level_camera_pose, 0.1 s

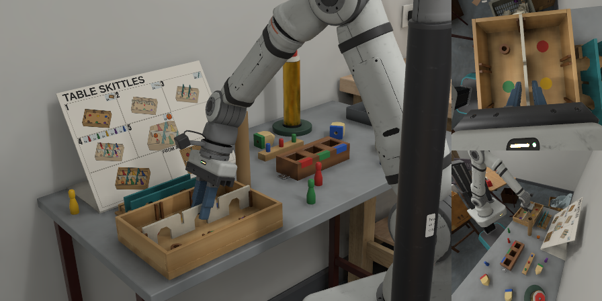R -86 585 1101, -30 93 -23, -62 -1 79, 22. Camera 641, -2 38 93, 100 5 0
R478646525470593477438499579022

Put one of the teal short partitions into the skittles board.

R478646525470593478438499579022
